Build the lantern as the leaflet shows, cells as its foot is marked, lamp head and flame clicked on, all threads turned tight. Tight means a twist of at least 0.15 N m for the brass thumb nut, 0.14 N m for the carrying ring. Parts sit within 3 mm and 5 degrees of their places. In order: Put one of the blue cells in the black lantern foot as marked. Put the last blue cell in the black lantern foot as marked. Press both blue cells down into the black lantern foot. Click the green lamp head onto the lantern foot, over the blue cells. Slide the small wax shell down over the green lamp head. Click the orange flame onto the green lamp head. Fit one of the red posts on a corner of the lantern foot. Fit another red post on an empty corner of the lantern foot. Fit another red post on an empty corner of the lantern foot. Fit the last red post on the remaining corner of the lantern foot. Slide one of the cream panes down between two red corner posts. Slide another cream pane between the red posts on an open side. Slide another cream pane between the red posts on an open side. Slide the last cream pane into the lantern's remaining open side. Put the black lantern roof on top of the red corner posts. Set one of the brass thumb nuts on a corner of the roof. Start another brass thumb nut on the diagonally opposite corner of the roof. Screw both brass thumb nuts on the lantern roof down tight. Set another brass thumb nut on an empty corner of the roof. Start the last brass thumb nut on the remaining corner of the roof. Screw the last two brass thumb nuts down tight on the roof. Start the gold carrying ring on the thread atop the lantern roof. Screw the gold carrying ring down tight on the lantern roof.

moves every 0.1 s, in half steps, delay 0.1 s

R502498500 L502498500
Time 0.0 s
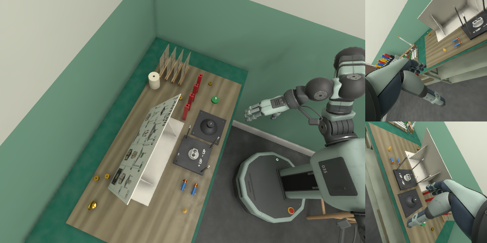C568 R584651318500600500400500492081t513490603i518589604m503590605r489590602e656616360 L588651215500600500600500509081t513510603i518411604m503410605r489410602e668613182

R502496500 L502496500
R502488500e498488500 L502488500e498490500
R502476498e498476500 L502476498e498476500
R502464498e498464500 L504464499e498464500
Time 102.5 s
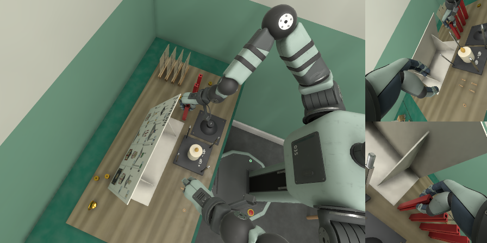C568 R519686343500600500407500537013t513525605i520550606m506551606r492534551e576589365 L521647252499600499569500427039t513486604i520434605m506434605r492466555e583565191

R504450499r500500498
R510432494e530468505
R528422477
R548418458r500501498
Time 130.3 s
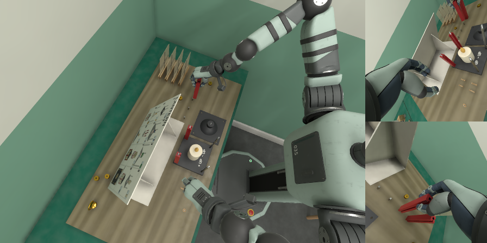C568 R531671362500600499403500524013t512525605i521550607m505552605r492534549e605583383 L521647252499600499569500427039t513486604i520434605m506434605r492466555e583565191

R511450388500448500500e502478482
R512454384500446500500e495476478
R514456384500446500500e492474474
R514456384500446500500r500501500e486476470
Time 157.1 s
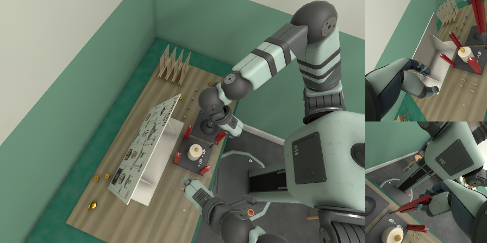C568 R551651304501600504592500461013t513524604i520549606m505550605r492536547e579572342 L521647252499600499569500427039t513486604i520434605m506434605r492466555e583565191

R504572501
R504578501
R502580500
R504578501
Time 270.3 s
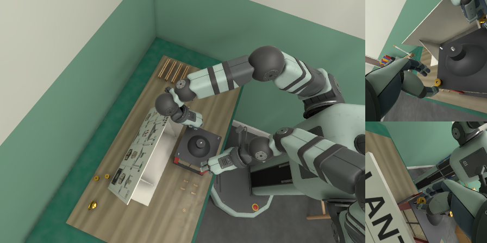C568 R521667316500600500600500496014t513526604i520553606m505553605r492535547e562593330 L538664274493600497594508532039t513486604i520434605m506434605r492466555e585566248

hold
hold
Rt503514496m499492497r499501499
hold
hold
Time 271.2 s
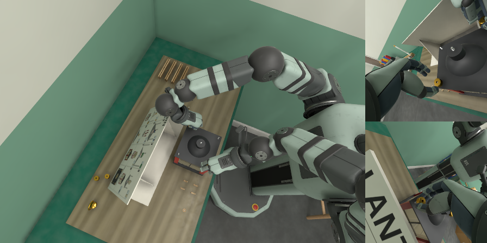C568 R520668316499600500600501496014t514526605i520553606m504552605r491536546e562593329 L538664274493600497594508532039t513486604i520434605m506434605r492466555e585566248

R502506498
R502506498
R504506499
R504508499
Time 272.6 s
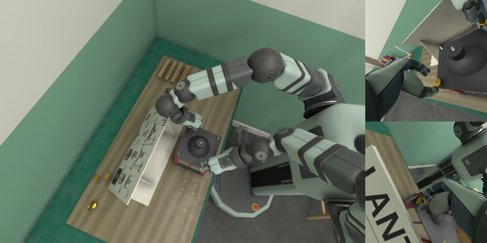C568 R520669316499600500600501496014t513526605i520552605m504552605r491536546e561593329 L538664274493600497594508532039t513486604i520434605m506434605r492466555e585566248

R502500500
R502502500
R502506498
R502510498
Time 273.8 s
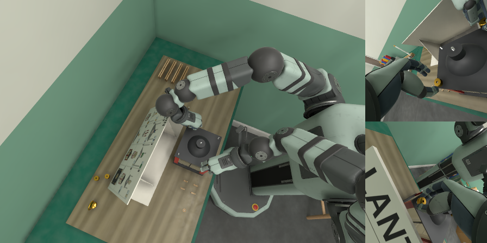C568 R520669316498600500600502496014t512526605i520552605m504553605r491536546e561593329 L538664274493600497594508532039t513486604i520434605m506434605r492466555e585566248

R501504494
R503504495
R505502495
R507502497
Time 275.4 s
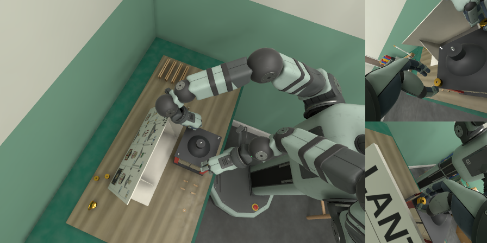C568 R520669316498600500600502496014t513526604i520553606m505553605r491536546e561594329 L538664274493600497594508532039t513486604i520434605m506434605r492466555e585566248

R502500498
R504500499
hold
R502498498
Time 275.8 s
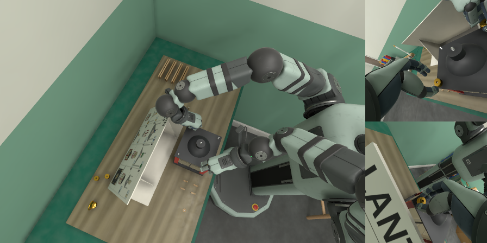C568 R520670316498600500600502496014t513526604i520553606m505553605r491536546e561594329 L538664274493600497594508532039t513486604i520434605m506434605r492466555e585566248

hold
hold
hold
hold
hold
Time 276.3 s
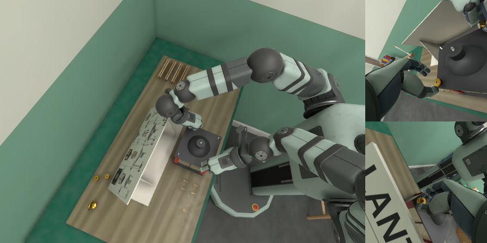C568 R520670316498600500600502496014t513526604i520553606m505553605r491536546e561594329 L538664274493600497594508532039t513486604i520434605m506434605r492466555e585566248

R502500498
R502504498
R502508498
R502508498
Rt500514496m500493497
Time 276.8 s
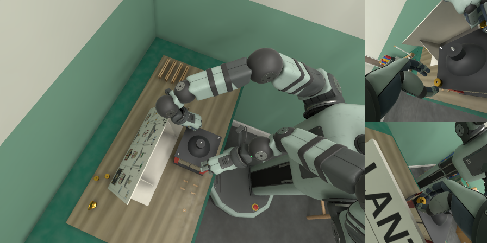C568 R520671316498600500600502496014t513526604i520553606m505553605r491536546e561594329 L538664274493600497594508532039t513486604i520434605m506434605r492466555e585566248

hold
hold
L502508498t500497500i500504500m500504500
L502520498t500495500i500505500m500505500
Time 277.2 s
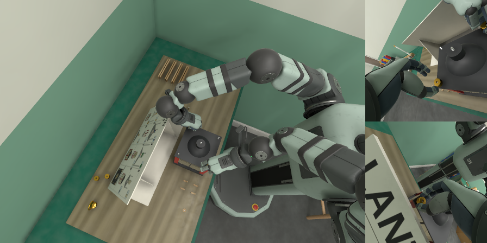C568 R520671316498600500600502496014t513526605i520553606m505553605r491536546e561594329 L538665275493600497594508532038t513486604i520435605m506435605r492466555e585566248

L502526498i500505500m500505500
L502524498t500496500i500505500m500504500
L502520498t500499500i500501500m500501500
L502514498t500495499i500503499m500503499r500500499
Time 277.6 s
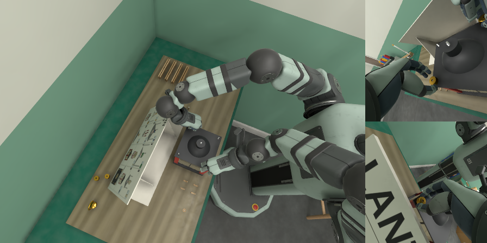C568 R520671316498600500600502496014t513526605i520553606m505553605r491536546e561594329 L538670275493600497594508532028t513481604i520441605m506440605r492466555e582569251

L502508498t500499500i500501500m500501500r500500501
L502504498t500498500i500502500m500502500r500500499
Lt500495499i499503500m500503499r500500498
Lt500500501i499500500m500501500r500499500
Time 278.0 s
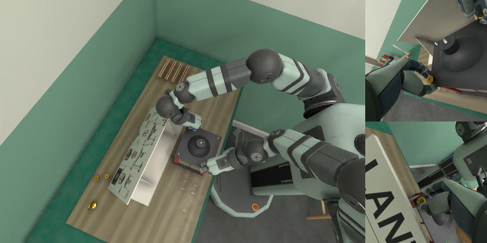C568 R520671316498600500600502496014t513526605i520553606m505553605r491536546e561594329 L538671275493600497594508532023t513478604i520443605m506443605r492466555e582570252

Li500499500m500499500r500500501
Rt499513496i499490497 Lt500503501
Lt500499500i501501500m500501500
R502498498500502500500 L502500498500502500500t500494499i500504500m500505500e489504493
R502498498500506500500 L502502498500506500500e483508486
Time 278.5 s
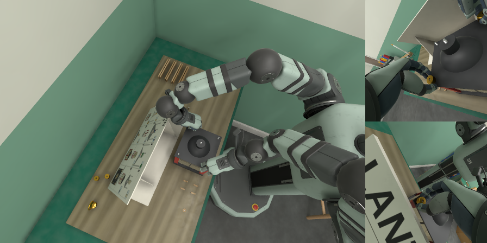C568 R520671316498600500600502496014t513526605i521553606m505553605r491536546e561594329 L538671275493600497594508532023t513479605i520443605m506443605r492466555e581570252

R500500498500512500500 L500502498500514500500t500495500i500504500m500505500e477508476
R500498498500522500500 L500500498500524500500t500501500i500504500m499500500
R502500498500544500500 L500500498500544500500t500499500i500501500m500501500
R502500498500566500500 L503500497500564500500t500493498i499502499m500502499r500500499
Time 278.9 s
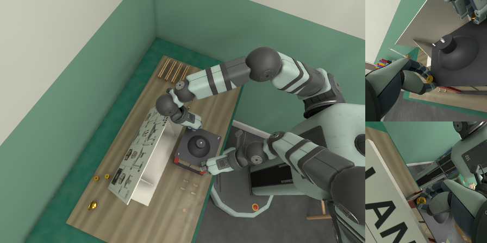C568 R520671316499600500599501483014t512526605i521552606m505553605r491536546e561594334 L538672275493600498598508519018t513477605i520447606m505446605r492466555e578570245

R502500498500578500500 L503500497500578500500t500487496i499503498m500505498r500500497e480494397
R500500498500584500500t502512496i498493497m500494497 L501500496502584500500t500486496i499505499m500506498e487498384
R502500498500586500500 L501500496502586500500i499506499e496500388
R502500498500584500500 L500498498500586500500r500500498e502504406
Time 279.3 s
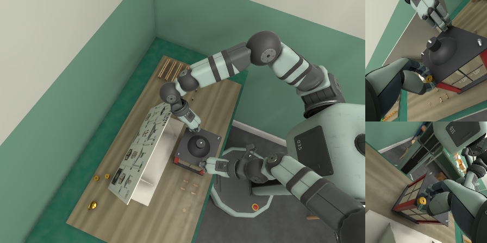C568 R521671316499600501574501433014t511526604i521552605m505553605r491536546e564592349 L538672275494600502593507464015t514474604i520446605m505447605r492466553e576569224

R502500500500586500500 L500498500500588500500t499489497i499506498m500506498r500500498e496516417
R502500500500592502500t503513497 L500498500500594500500r500500498
R502500500500600500500 L500498500502602500500
R502500500500606500500 L500498500502608500500r500500498
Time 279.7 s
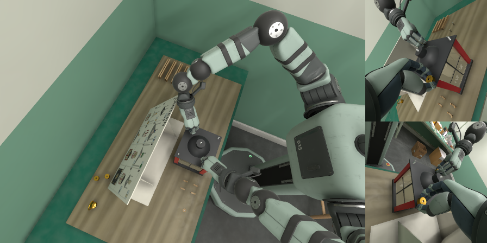C568 R521672316500600501519501402014t511525604i520551605m505553605r491536546e573589366 L538672275497600505552506415015t514475604i519447605m505447605r492466551e574574207

R502500500500606500500e543496557 L500498500502608502500
R502500500500606502500 L500498500500608502500
R504500501500606500500t504514496m500494498 L502498502500608502500t498488496r500499498
R504502501500608500500 L502498502500608500500
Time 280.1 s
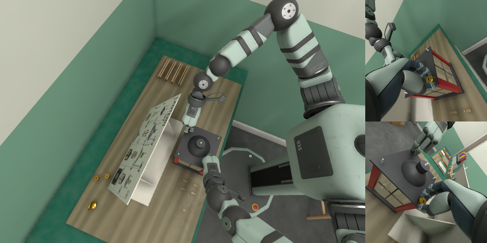C568 R521672316501600501446501416014t511526605i520552605m505553605r491536546e581587374 L538672275501600506478506403015t514475604i519447605m506447605r492466549e566581210

R502502498500606500500 L502498500500606500500
R504500499502604500500 L502498500500604500500
R504500499502602500500e468466405 L504498501500602500500r500499499
R502502498502596500500t504512497i498491498 L504500501500596500500
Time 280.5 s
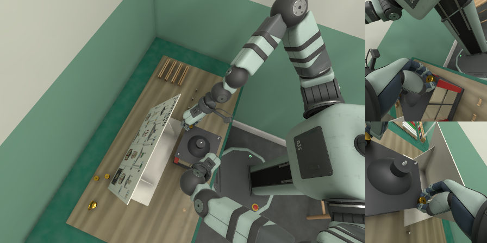C568 R521672316501600500403501476014t512526604i521553605m505554605r491536546e578579362 L538672275506600503417507444015t514474604i519446605m506447605r492465547e560588226

R503502497500586500500 L504500501500586502500
R503500497500566500500 L504498501498564502500
R505500497500546500500 L504498501498544500500
R504502499502526500500 L504498501500524500500
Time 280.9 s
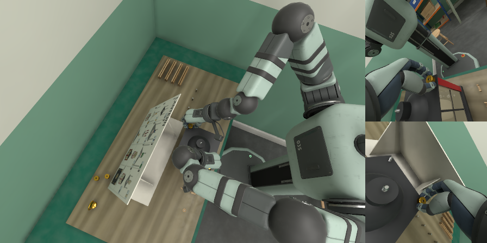C568 R521671316500600499405501530014t513526605i520553606m505553605r491536546e574576345 L538672275507600499400507496015t513475604i519447605m506447605r492464547e559591240

hold
hold
R502500498500496498500t501510497i498492497m500495498 L504498501500496500500t498491497i500504499m500505498
R502502498500488498500t500504499i499497499m500498499 L504498501500488500500t499496499i500502499m500502499
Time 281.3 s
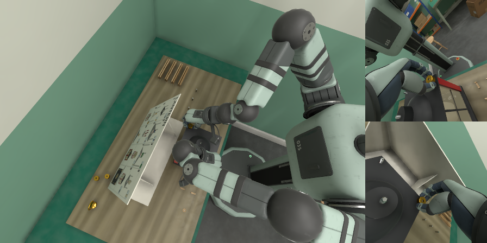C568 R521671316500600500407500537014t513526605i520553606m505553605r491536546e573576343 L538672275507600499400507503015t513475604i519447605m506447605r492464547e560591241

R504500499500470500500t500499500i500501500m500501500 L504498499500470500500t500501500i500499500m500499500
R504500499500450500500 L504498499500450500500
R504500499500422500500t500499500i500501500m500501500e525502579 L502498498500422500500i500499500m500499500
R502500500500400502500t500499500m500501500e538494576 L502496498500400500500t501500500i500498500m500499500
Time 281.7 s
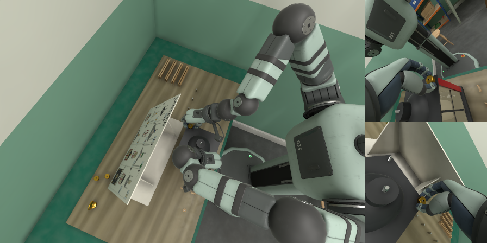C568 R521672316501600500401501512017t514525605i520555606m505555605r491536546e577576354 L538672275506600501403506476019t513477604i520446605m506446605r492464547e559589232

R502498498497390503500t500497500i500502500m500503500e535504573 L503496497500390500500t500502500i500497500m500497500
R502496498497386503500t500495500i500505500m500505500r500499502 L503496497500390500500
R500496500497386503500i500504499r501498505 L502498498500388500500t501502500
R498498502497386503500t499498499i500502499r501498506 L500500500500388500500t500501500m500498500r500501503e537474426
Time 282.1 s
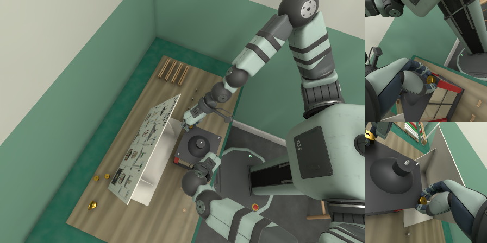C568 R522672315500600499422499438025t513521605i520558606m505559605r491536547e582580368 L538671275504600505448506415023t513479604i520443605m506443605r492464547e565582213

R498498502498388502500i500499500m500499500r501498506 L500500498500388500500r500502505
R500498500498388502500r500499504 L503500497500388500500i500499500r500502506
R502498498498386502500r500500503 L502498498500388502500r500501505
R504498499498388500500 L502498500500390502500r500500504
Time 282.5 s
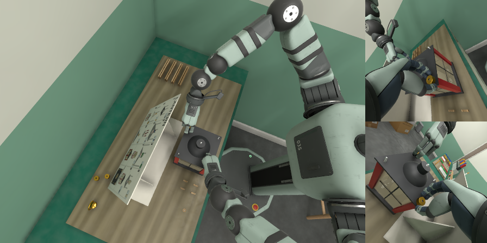C568 R521671316500600497490497401026t513520604i520558606m505559605r492533554e574587365 L538672274499600505526505404025t513479604i520442605m506442605r492466552e573575206

R504498499498396500500 L502498500500398502500e516466559
R502500500498406498500 L502498500500406502500e502480566
R502500498498412498500 L500498500502410502500e499488588
R502500498498414498500 L500498500502414502500e507486616
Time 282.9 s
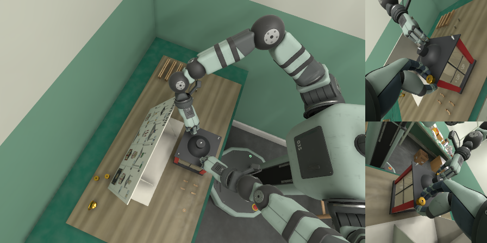C568 R520671316503600496559495420026t513520604i520558606m505558605r492534555e563594352 L538672274494600502583506445025t513479604i520442605m506442605r492466555e575570220

R504498499498418498500 L502498500500416500500e508496621
R504498499500420498500 L502498502500416500500e510506613
R504498499500420498500 L502500500500416500500
R502498498500434498500e488522444 L500498498500430502500
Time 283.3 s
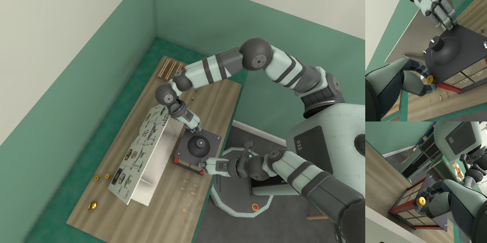C568 R521671316506600498594494467026t513520604i520558606m505558605r492534555e558601338 L538672275493600499600507502025t513479604i520442605m506442605r492466555e578570244

R503498497500454498500 L502498498502450502500
R503498497500476500500 L502498498502474500500
L502500498500490500500
hold
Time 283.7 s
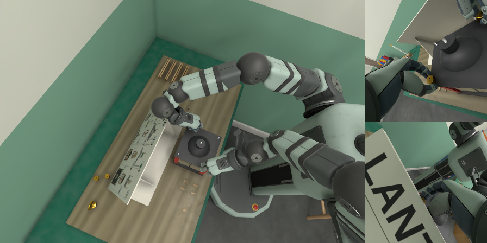C568 R521671316507600499600493496026t513520604i520558606m505558605r492534555e558602333 L538671274493600497594508532025t513479604i520442605m506442605r492466555e580571251

hold
R504498501500500500500
hold
Rt500501500i500495499m500498500 L502498498500502500500t500497500i500502500m500503500
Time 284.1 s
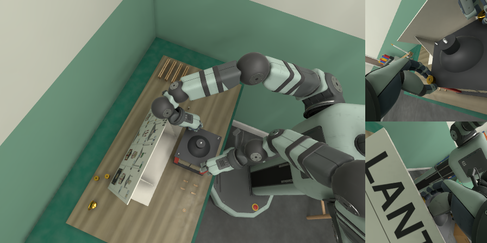C568 R521671316507600499600493496026t513520604i520558606m505558605r492534555e558602333 L538672275492600497594508532025t513479604i520442605m506442605r492466555e580571251

R502500498502502500500t500504500i500493499m500495500 L502500498500504500500t500495500i500504500m500506500
R504500499500508500500 L502500500500508500500i500504500
R504500499500516500500i499495500m500495500 L502500500500514500500t499500500i500504500m500506500
R502500500500528500500t500498500i499501500m500495500 L502498498500528500500i500504500m500501500
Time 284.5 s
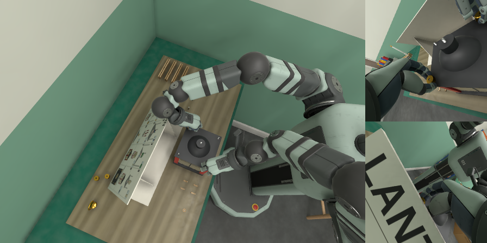C568 R521671316507600499599493490018t512522604i520552605m505554605r492534555e558602334 L538672275492600497596508527018t513477605i520446605m506447606r492466555e580571250

R502500498500550500500m500495500 L502500498500552500500t500501500i500504500
R502500498500570500500t500501500i500499500m501500500 L502500498500570500500t500498500i500501500m500502499
R502498500500582502500t501506499i500496499m500498498 L502500498500580500500t500493498i500502499m499505498e474500386
R502498500500584502500t501511498i499493499m500496498r500500498 L503500497500584500500t500492498i499503499m499506498r500500497e487498384
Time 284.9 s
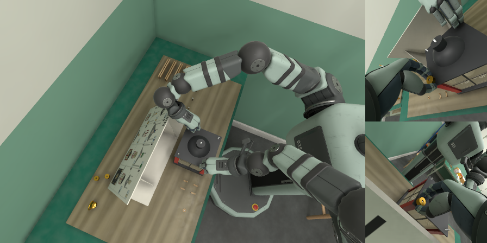C568 R521672316506600496585493448018t512522604i520553605m505553606r492534555e560599345 L538672275493600500598507482017t513477605i520447605m505448606r492466555e576569234

R504498501500584500500t501513497i499492498m499493497 L503500497502586500500t500491498i499504499e500498398
R504498501500584500500r500500497 L502498498502586500500t500491498m500505498e496512401
R502498500500588500500t502512497i499493498 L502498500500590500500t500491498i499506498m500506498r500500498
R502498498500596500500r500500498 L502498500500598500500t499492498i499505498r500500498
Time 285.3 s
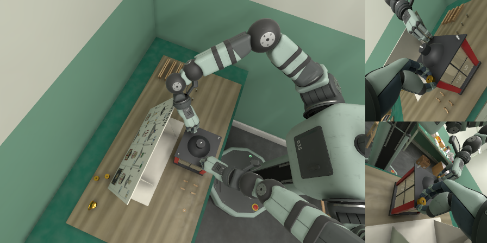C568 R521672316503600494539493408015t511524604i520551605m505552605r492534552e568592360 L538672275495600504569506428015t513476604i520447605m505448605r492466552e575571213

R502498498500602500500r500500498 L502498500500606500500m500505498r500500498
R504498501500604502500r500500498 L502498500502608502500i500504499r500500498
R504500501500606502500e548482550 L502498500502608502500r500500498
R504500501500606500500r500500498 L502498500500608500500t499490497m500505498r500499498
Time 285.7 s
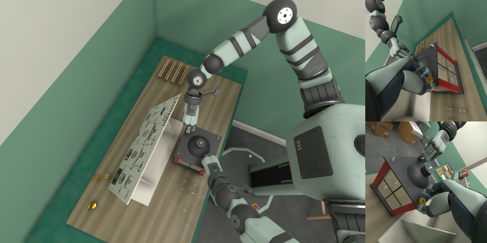C568 R521672315498600493466493406014t511524604i520551605m504551605r492534550e579587373 L538672275500600506501506400015t513476604i520448605m505449605r492466549e570580205

R504500501500606500500 L502498500500606500500t499488497i499505499m500506498
R504500501502606500500 L502498500500606500500t499488496i499505498r500499499
R504500499502604500500t504512497i498493498r500501498 L502498500500604500500r500499499
R502500498502600500500e474464414 L502498500500600500500i499506498
